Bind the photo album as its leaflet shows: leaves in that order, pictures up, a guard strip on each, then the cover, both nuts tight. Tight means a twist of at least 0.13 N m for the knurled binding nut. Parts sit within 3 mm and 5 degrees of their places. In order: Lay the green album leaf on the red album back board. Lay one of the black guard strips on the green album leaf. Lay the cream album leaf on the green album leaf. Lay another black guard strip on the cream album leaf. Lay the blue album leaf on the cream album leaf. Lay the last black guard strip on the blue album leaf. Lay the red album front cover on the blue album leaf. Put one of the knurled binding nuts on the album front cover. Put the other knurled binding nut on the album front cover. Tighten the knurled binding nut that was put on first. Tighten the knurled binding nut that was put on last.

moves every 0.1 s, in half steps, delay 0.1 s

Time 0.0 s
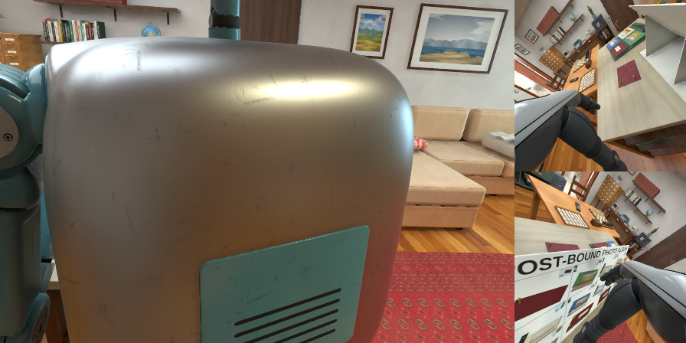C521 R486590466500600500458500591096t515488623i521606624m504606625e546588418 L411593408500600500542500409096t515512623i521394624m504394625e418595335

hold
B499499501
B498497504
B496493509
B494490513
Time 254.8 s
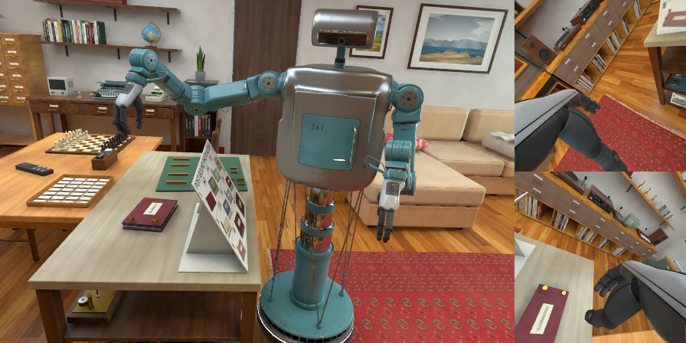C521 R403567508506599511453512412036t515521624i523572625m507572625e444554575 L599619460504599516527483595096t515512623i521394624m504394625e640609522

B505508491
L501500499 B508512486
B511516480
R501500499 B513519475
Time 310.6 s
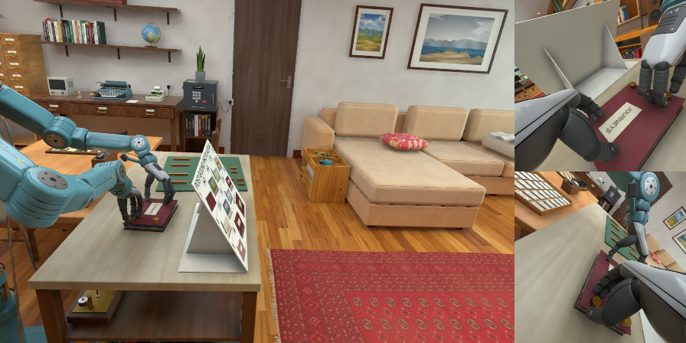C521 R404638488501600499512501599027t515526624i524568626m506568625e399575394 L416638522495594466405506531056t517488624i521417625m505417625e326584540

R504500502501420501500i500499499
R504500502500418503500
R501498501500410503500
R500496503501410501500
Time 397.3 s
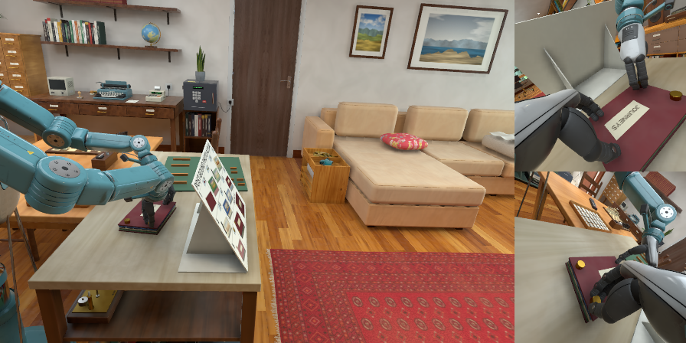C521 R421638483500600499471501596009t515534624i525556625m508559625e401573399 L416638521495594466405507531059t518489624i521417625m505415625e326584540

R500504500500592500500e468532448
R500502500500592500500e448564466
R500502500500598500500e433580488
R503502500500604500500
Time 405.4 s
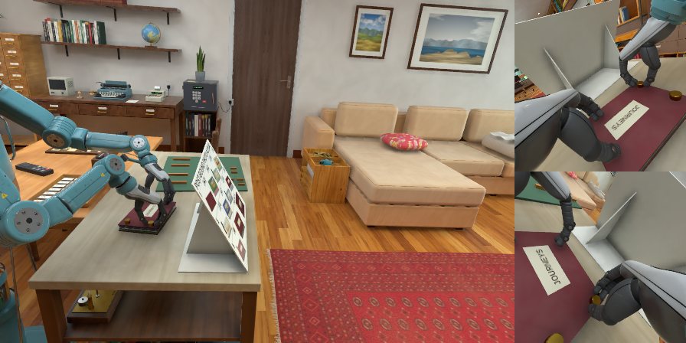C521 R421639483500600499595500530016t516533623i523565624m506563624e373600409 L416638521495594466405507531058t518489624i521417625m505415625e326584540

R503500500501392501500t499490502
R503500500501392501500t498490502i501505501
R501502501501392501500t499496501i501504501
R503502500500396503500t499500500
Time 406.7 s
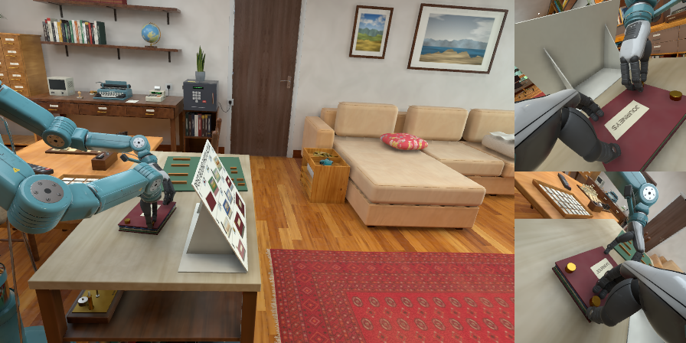C521 R421638483500600500486500599025t515527625i524567626m506566625e395581397 L416638521495594466405506531059t518490624i521417625m505416625e326584540

Rt500505500i499492499m500495500
Rt500505500i500493500m500495500
Rt500505500i500495500m500495500
R500504500t501507498i499497499m500498499
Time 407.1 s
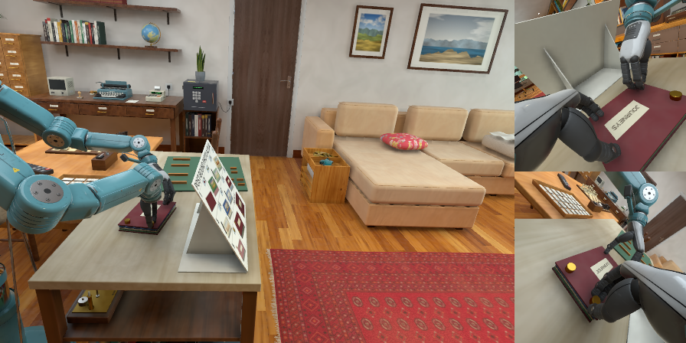C521 R421638483500600500486500599013t515532625i524560626m506561626e395581397 L416638521495594466405507531058t518489624i521417625m505415625e326584540

Rt502519493i498492496m499493496
Rt503530486i497486494m499487493
Rt504532484i497485493m499485492
R500502500500506500500t503532485i497484493m499484492
R500502503500542500500t503531486e475526485
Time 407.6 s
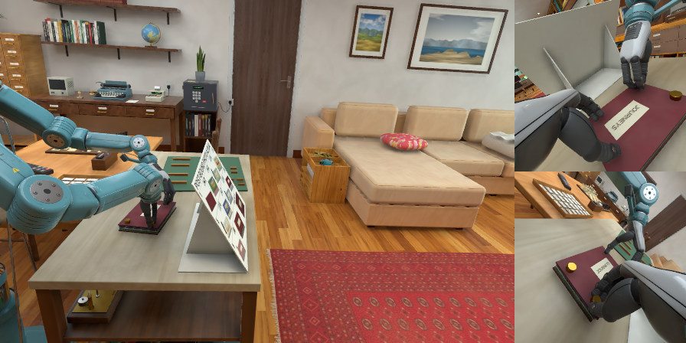C521 R421638483500600500486500599009t516535624i524559625m506560625e395581396 L416638521495594466405506531059t518489624i521417625m505415625e326584540

R500504503497580500500e456544478
R501502501499600499500i497485494
R503502500501608499500
R503502500501612499500
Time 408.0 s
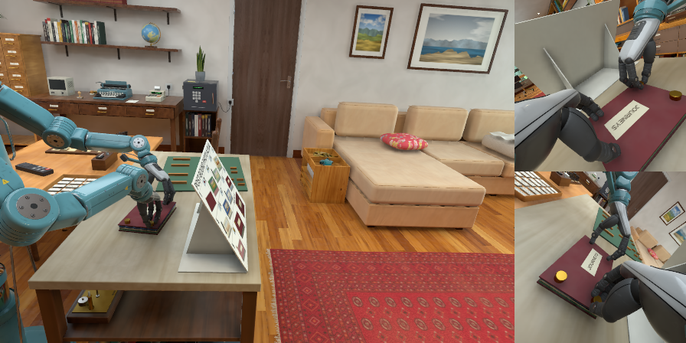C521 R421639483500600499541501591008t514536624i524557624m504560625e385591394 L416638521495594466405507531058t518489624i521417625m505415625e326584540

R504502499499614499500
R506502500499616499500
R506502497499616499500t509530486m501483492
R504500496499586499500
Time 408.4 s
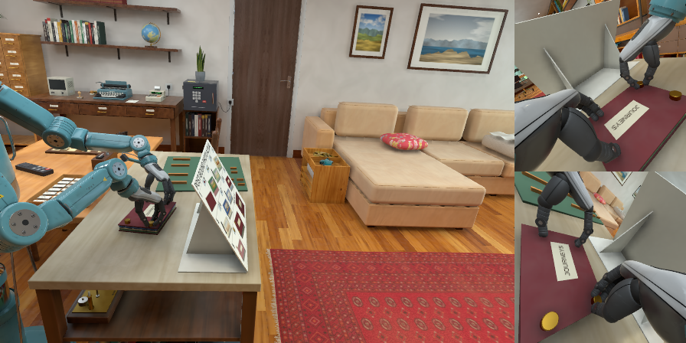C521 R421639483499600500591501542008t510536623i524557624m504560625e375599404 L416638521495594466405507531058t518489624i521417625m505415625e326584540

R503500494499540499500
hold
R502502496t512530486
hold
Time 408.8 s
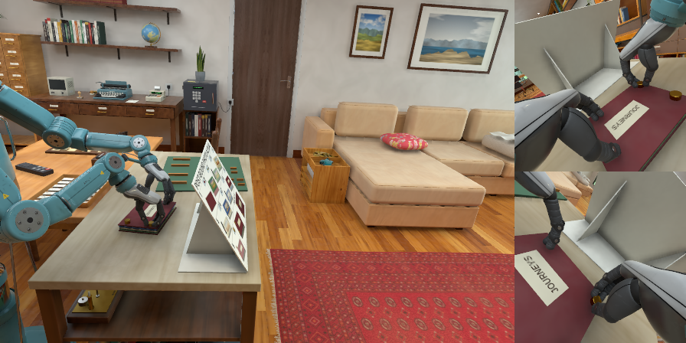C521 R421639483500600500600500505008t510536623i524557625m507561625e370602414 L416638521495594466405507531058t518489624i521417625m505415625e326584540

Rt509521492i497490496m499488495
R503500497t502505499i499498499m500497499
Rt500499500i500501500m500501500
Rt500499500i500501500m500502500
Rt500499500i500501500m500502500
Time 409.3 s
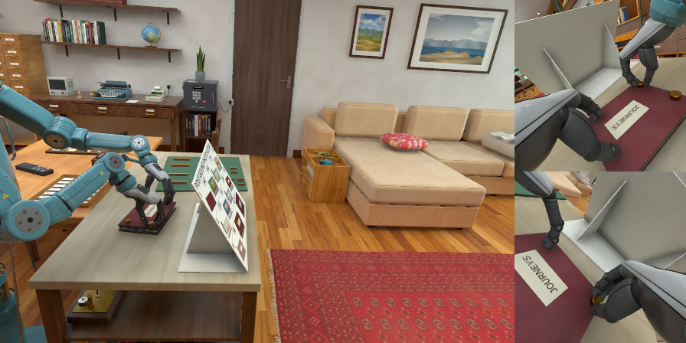C521 R421638483500600500600500505011t510534624i525559625m507561625e370602414 L416638521495594466405506531058t518489624i521417625m505415625e326584540

Rt500499500i500501500m500503500
Rt501493500i500506500m500506500
Rt504492500i500508500m500504500
Rt505493500i499508500
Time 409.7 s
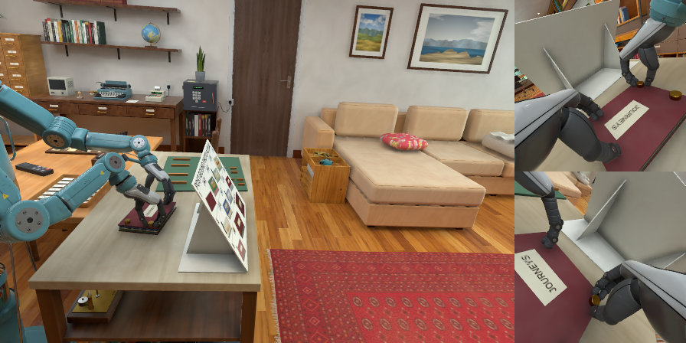C521 R421638483500600500600500505020t510530624i525564625m507566625e370602414 L416638521495594466405506531058t518489624i521417625m505415625e326584540

Ri499503500
R501502501500496500500t502500500i499500500
R501502501500486500500i500498500
R500502500500472500500
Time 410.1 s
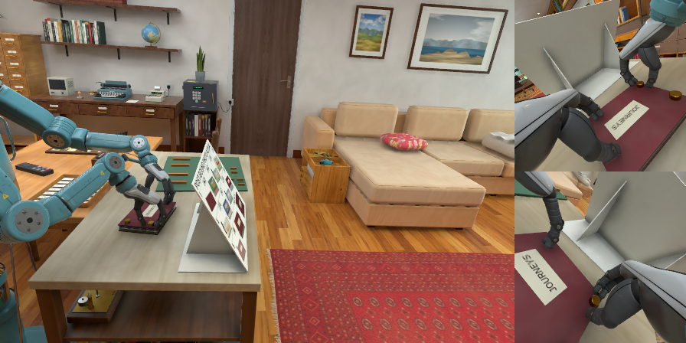C521 R421638483500600500600500507028t515525624i524568625m507567625e370602413 L416638521495594466405506531058t518489624i521417625m505415625e326584540

R500502500500454500500t500502500m500499500
R500502500500440500500t500506499i499498499m499497499
R501502501500432500500t501511498i499496499m499495498
R503500500501440501500t500508498
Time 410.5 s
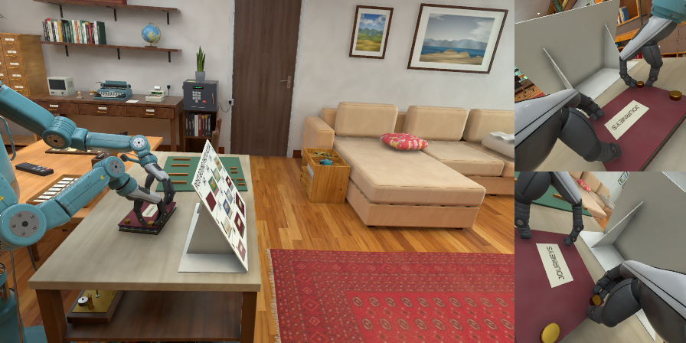C521 R421639483501600500591500542022t516529623i523566625m506565625e373600405 L416638521495594466405506531058t518489624i521417625m505415625e326584540

R503500500501464501500t500503500m500499500
Rt499492502i501503501m501504502
Rt499491502
Rt499491502
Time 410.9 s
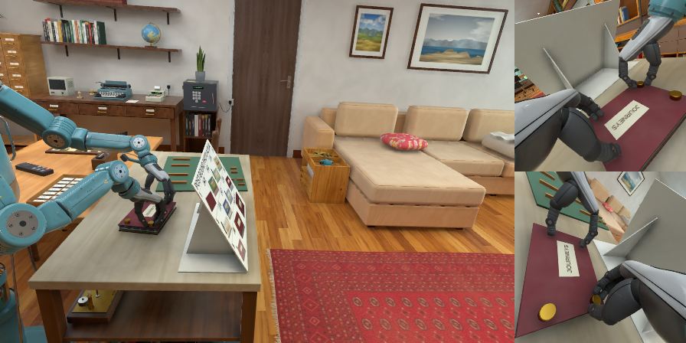C521 R421638483500600500579500561020t515530624i524565625m506565625e378597399 L416638521495594466405506531058t518489624i521417625m505415625e326584540

Rt499498501i500500501m500499500
R501502501t500507500i500496500m500495500
R503502506t500509499i500495500m500495500
Rt500508499i500494500m500495500
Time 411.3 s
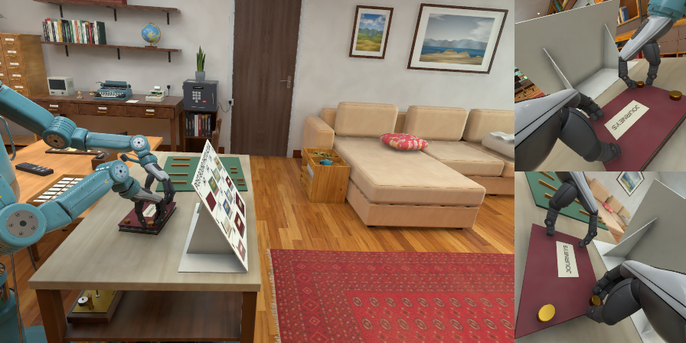C521 R422638483500600500580500561021t514528625i524564626m507563625e378597399 L416638521495594466405506531058t518489624i521417625m505415625e326584540

Rt501503499i500494500m500495500
R501504504i500494500m500495500
Ri500493499
Ri500493499m500500499
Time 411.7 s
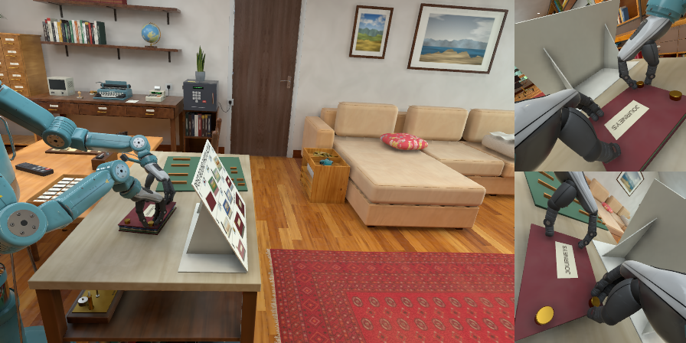C521 R422638483501600500579499561017t513527625i524559626m507558626e378597400 L416638521495594466405506531058t518489624i521417625m505415625e326584540

R499504501i499493499
Rt503512497i498496498m499495498
Rt504524493i497490496m499489496
R500504500499524501500t505533487i496485493m499484493
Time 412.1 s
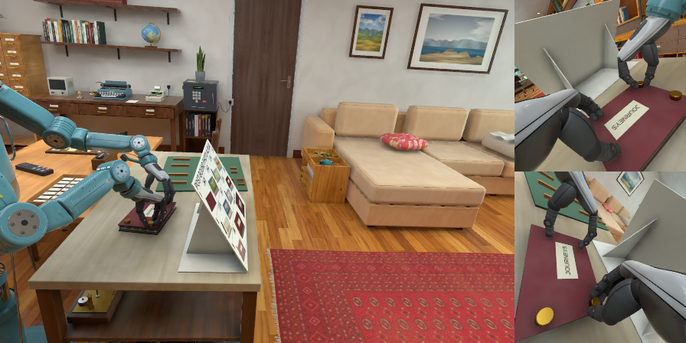C521 R422638484500600500579499561012t514530624i524556626m506557625e378597400 L416638521495594466405506531058t518489624i521417625m505415625e326584540

R500502500499556501500t505533486i496484493m499484492e474518543
R500502500500576500500t506533486m498483491
R500502500500582500500i497484493
R500502500499562499500t510533486m496482491
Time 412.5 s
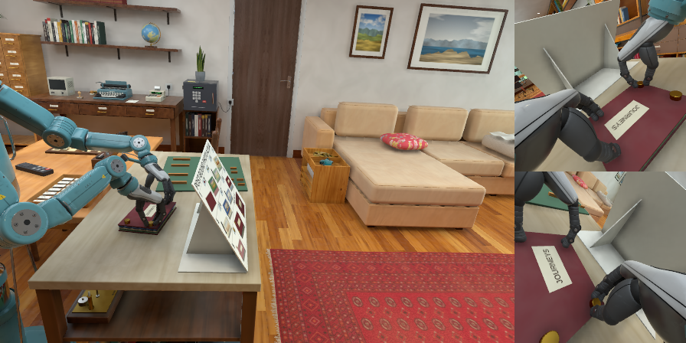C521 R422638484500600501598500518010t508531624i521554625m509558625e371601411 L416638521495594466405506531058t518489624i521417625m505415625e326584540

R499502499497530500500t512533486i499485493m495481490
hold
Rt515532486i498488494m496480489
hold
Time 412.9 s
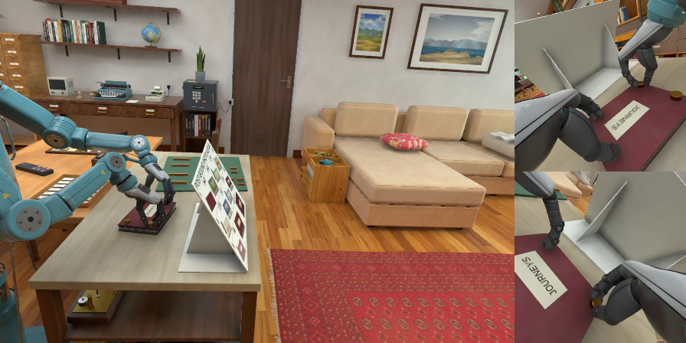C521 R422638484500600500600500506008t507532623i525552624m510558625e370602415 L416638521495594466405506531058t518489624i521417625m505415625e326584540

Rt510522493i497493497m497486493
Rt502504500i500497499m503496499
Rt499498500i500499499m504501500
Rt499498500i500500499m502502500
